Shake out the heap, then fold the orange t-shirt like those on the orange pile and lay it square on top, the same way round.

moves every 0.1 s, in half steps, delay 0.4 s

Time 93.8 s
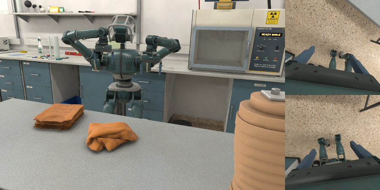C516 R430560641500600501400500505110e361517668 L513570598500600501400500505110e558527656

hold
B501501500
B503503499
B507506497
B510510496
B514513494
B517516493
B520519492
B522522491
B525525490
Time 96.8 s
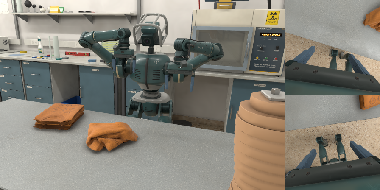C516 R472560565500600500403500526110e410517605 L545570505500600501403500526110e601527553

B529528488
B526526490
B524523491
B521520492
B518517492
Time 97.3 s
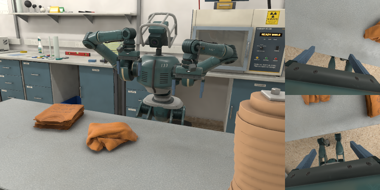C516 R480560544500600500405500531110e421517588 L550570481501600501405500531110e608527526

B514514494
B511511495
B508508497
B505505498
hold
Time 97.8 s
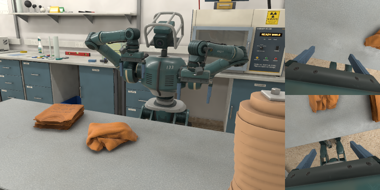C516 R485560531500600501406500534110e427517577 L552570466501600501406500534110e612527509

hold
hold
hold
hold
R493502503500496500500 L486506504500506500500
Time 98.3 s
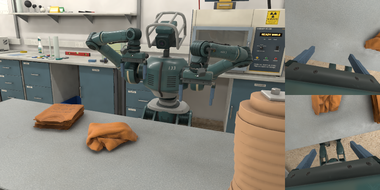C516 R487560527500600501406500535110e429517573 L553570461501600501406500535110e613527503

R483502505500492500500 L474512509500514500496
R475504509500490500500 L460518513500520500500
R472504510500488500500 L454520516500522500496
R468504512500486500500 L447522519500526500500
R464504512500484500500 L441524519500530500500
R460506513500482500500 L437528521500532500500e458502488
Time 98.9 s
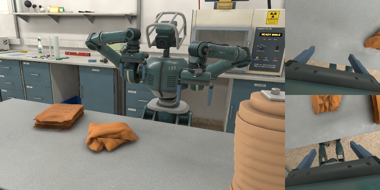C516 R485560527500600500405500532110e428518574 L551572462501600501408500539108e612527502

R458506514500480500500 L433530523500534500496e454502490
R456506515500480500500 L429530522501536502500e449506487
R454506516501480502500 L427532523501536502500
R454508516501480502500 L425532524500536500500
R455508517500480500500e478520534 L425532524498538501496
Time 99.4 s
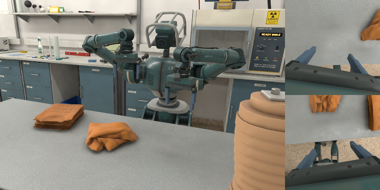C516 R476561530501600500402501520110e421523579 L536578466501600501420500561104e603529499

R454506516500480500500 L425532524499538503500
R454504516500480500500 L430532524501536502500
R456506515500480500500 L432530523500534500500e437512501
R458506514500482500500 L433528523498532501496
R463506514501484502500 L439526520498532501500
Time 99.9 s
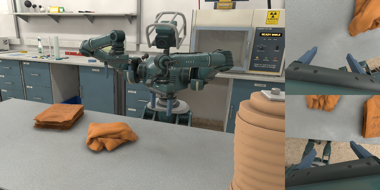C516 R463564535501600500400501499110e413530588 L515587473501600500448500585096e585533495

R466506513501486502500 L444526518500528500500
R470504511500486500500 L450522515500524500500
R474504509500488500500 L456518515500522500496
R479502507500490500500 L465514511501518502500
R483502505500492500500 L474512509501514502500
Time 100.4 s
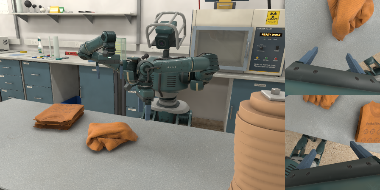C516 R453565539500600500401500484110e410535594 L500594478500600500473500596092e572536496

L485506505
hold
hold
hold
L502514499
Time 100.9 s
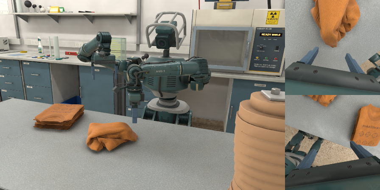C516 R447566541500600500404501474110e408539598 L489598482500600501492499600088e562540497

L502528499e501506497
L501544497
L501550497
L502558499
L503558497
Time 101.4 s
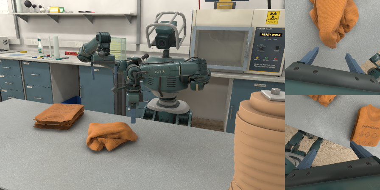C516 R446566541500600500404501473110e408539598 L488599482500600501492499600088e562541497

L501554497
L501548497e497518497
L502536499
L502524499
hold
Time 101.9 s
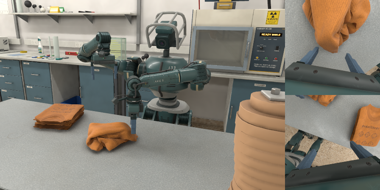C516 R446566541500600500404500473110e408539598 L489613481500600501492499600088e562547495

L500504500
hold
L500500500500500500486
hold
hold
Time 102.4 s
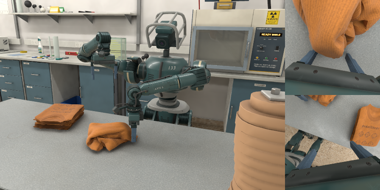C516 R446566541500600500404500473110e408539598 L489621481500600501492499600088e561551495

hold
L500500500500500500485
hold
hold
hold
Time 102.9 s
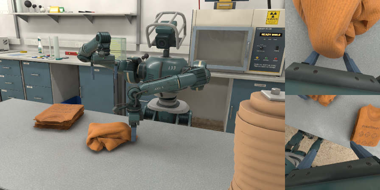C516 R446566541500600500404501473110e408539598 L489621481500600501492499600074e561551495

L500500500500500500490
L500500500500500500490
L500500500500500500494
hold
hold
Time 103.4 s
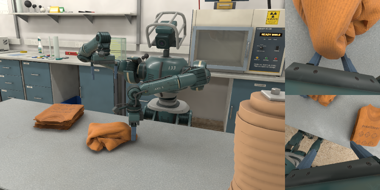C516 R446566541500600500404501473110e408539598 L489621481500600501492499600054e561551495

hold
L500500500500500500490
L500500500500500500490
L500500500500500500494
hold
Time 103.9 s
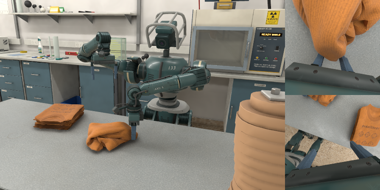C516 R446566541500600500404501473110e408539598 L489621481500600501492499600044e561551495

hold
hold
L500500500500500500490
L500500500500500500490
L500500500500500500494
hold
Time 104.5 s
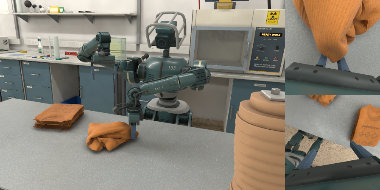C516 R446566541500600500404501473110e408539598 L489621481500600501492499600029e561551495

hold
hold
L500500500500500500493
L500500500500500500493
hold
hold
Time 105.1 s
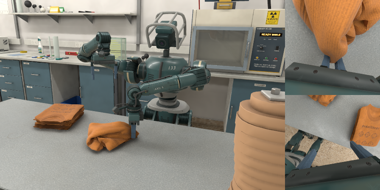C516 R446566541500600500404501473110e408539598 L489621481500600501492499600015e561551495

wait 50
L500482500
L502464499
L502448499
L503440501
L503428501
L503422501e505458511
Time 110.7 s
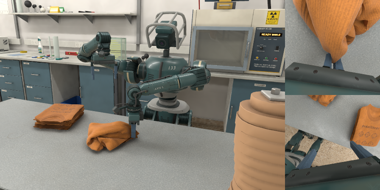C516 R446566541500600500404501473110e408539598 L489620481500600501492499600007e561550495

L503418501e504456514
L504418500e504460514
L504416500e504464514
L504416500e500464515
L504420500
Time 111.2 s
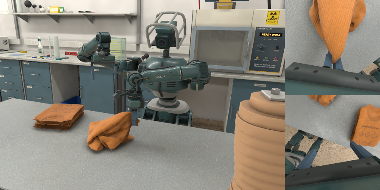C516 R446566541500600500404501473110e408539598 L490603481500600501492499600007e563542496

L504422500
L504426500498500501500
L507426501497500503500
L510424502495500509500e519464514
L512422501493500514500e532460512
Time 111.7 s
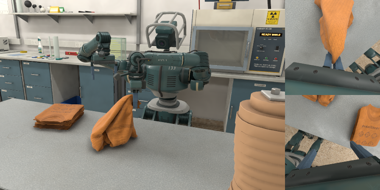C516 R446566541500600500404501473110e408539598 L491582481500600501492499600007e563533500

L514420503491500519500e542464510
L516418502490500522500e547468508
L516416502489500524500e552470508
L517414504488500527500e554470509
L519414503487498530500e559474509
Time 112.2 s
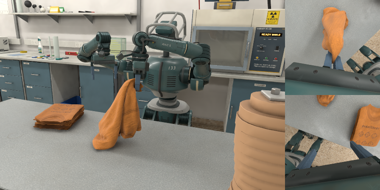C516 R446566541500600500404501473110e408539598 L493562482494600497492502600007e566524503

L519416503487498530500e559480509
L519418503485500531500e557484510
L519420503485500531500e557488510
L519422503485500531500e554490509
L519428503487500530500e550494509
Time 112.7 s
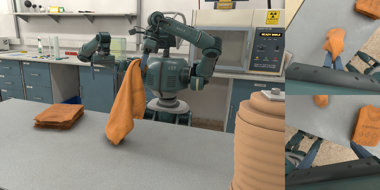C516 R446566541500600500404501473110e408539598 L497540482471595487490511599007e580516506

L516432502489500529500e545496509
L516438502490498526500
L514444503488498523500
L514452503489500520500
L510460502492500517500
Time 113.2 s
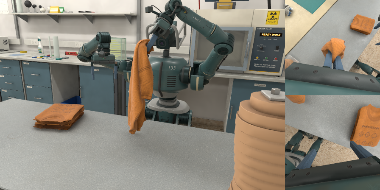C516 R446566541500600500404501473110e408539598 L502519483447581475486521597007e595513508

L509470500495500513500
L503482501
hold
hold
hold
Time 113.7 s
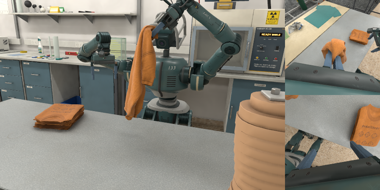C516 R446566541500600500404501473110e408539598 L506505483432566467480526594007e604513510

R500500500
hold
hold
hold
hold
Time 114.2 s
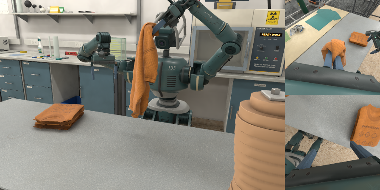C516 R446566541500600500404501473110e408539598 L506503483431564467479526594007e604513510

hold
hold
hold
hold
hold
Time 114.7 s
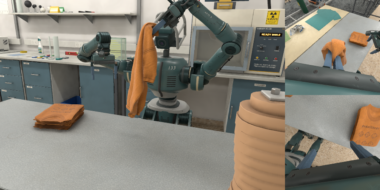C516 R446566541500600500404501473110e408539598 L506503483431564467479526594007e604513510

hold
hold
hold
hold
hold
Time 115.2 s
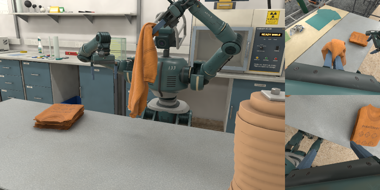C516 R446566541500600500404501473110e408539598 L506503483431564467479526594007e603513510

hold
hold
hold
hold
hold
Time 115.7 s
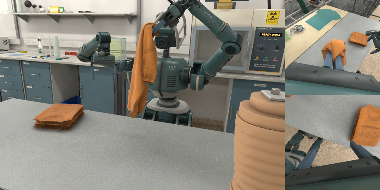C516 R446566541500600500404501473110e408539598 L506503483431564467479526594007e603513510

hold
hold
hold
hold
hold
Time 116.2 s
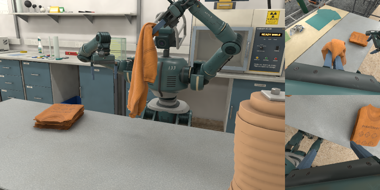C516 R446566541500600500404501473110e408539598 L506503483431564467479526594007e603513510

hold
R500500500500502500500
R503502501499504498500
R503506503499508494500
R505508502502514490500
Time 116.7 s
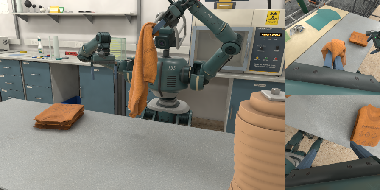C516 R446566541500600500404501473110e408539598 L506503483431564467479526594007e604513510

R506510504503520488500
R509510505503524486500
R511512506503528481500e492524512
R512512508506534478500e491530510
R512514508509538476500e491530515 L500500500
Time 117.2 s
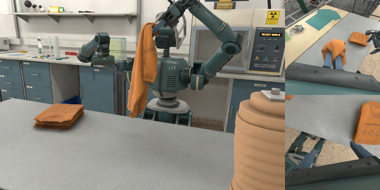C516 R447567541505600501402505481110e407540599 L506503483431564467479526594007e604513510

R515514509511542476500e492530517
R516512511514546472500e493530523
R514510511518552470500e492534527
R514508511521556469500e494534531
R515506513525558467500e497532532
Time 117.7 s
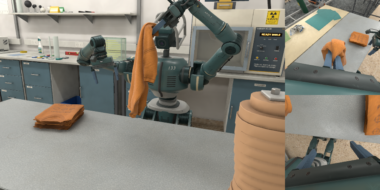C516 R450570543524597502403523511110e405546602 L506503483431564467480526594007e603513510

R513502514529562467500e497534534
R510498513533564466500e500530539
R507496512539566465500e500530546
R506492513545568463500e504524549
R503490512549570463500e505520552
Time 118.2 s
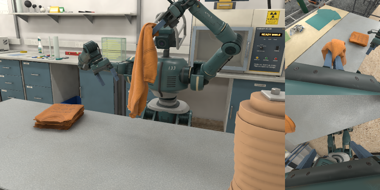C516 R454572546550587500431540560110e404554610 L506503483431564467479526594007e603513510

R499486512554570463500
R496484511558568462500
R492482508559568461500
R492480506563566459500
R489476505567564458500e519488553 Le499500498
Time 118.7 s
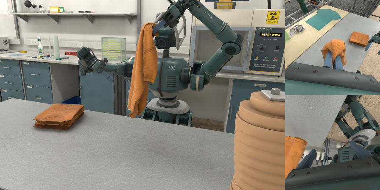C516 R456571550573568492493520598110e404561621 L506503483431564467479526594007e603513510

R486476504569562459500e523478553
R484476503573564457500e525472552
R485474500572562455500e527466547
R483474496569556457500e526460539
R484476494570554456500e526458534
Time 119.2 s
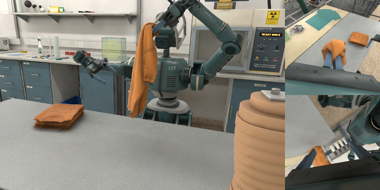C516 R453565551585548476545460580110e408562635 L506503483431564467480526594007e603513510

R484476489568552455500e526456530
R486476489566550456500e526454526
R485478487564546457500e526450519
R486478484562544458500e524448511
R489482481560542458500e524444505
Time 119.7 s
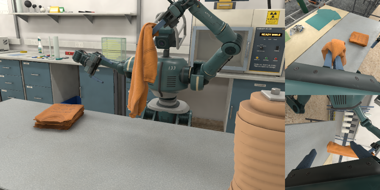C516 R449559551583536457543410508110e415553646 L506503483431564467480526594007e603513510

R493484479557540460500
R495488478555538461500
R497490477551536462500
R498492475548534464500
R500494476544532466500
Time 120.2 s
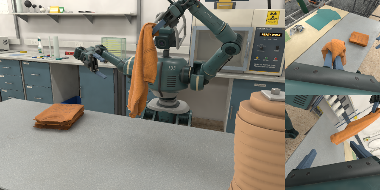C516 R446553546574534442493418443110e423536650 L506503483431564467479526594007e603513510

R500496476541530469500
R501498478537526471500
R503498477532524473500e514470481
R504500479529522476500e511476484
R503502481526520480500
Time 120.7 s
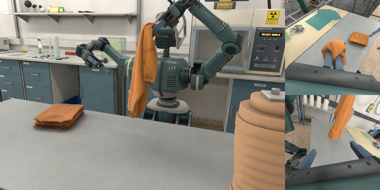C516 R445551540568537436454453425110e427526648 L506503483431564467479526594007e603513510

R504502483522516481500
R503502488518512486500
R502502490515510489500
R503502492511508491500e504492494
R502500495506506493500
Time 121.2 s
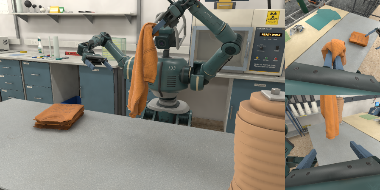C516 R446551534562541433432486428110e431517643 L506503483431564467480526594007e603513510

R501500497
hold
hold
hold
hold
